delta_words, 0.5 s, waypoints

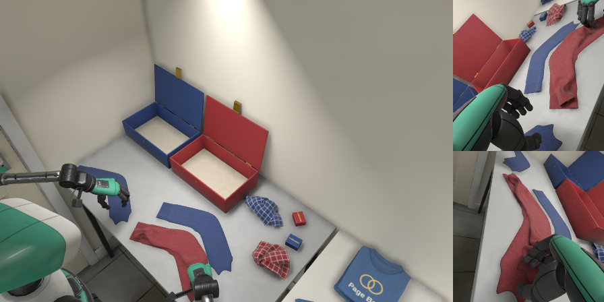R -115 1186 492, -1 100 0, -30 0 95, 34, tips 15 23 125, 21 71 125, 4 71 125, -12 72 122, -28 74 109. L -423 1080 750, 0 100 1, -96 1 -28, 40, tips 15 -20 124, 21 -75 126, 4 -75 125, -12 -75 122, -28 -77 109. Base. Camera 1205, -1 73 69, 100 1 0

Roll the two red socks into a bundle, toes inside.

R down 4 open 1t500500500i500500500m500502500r500500500l500500500 L right 0 close 1t500500500m500500500r500500500l500500500
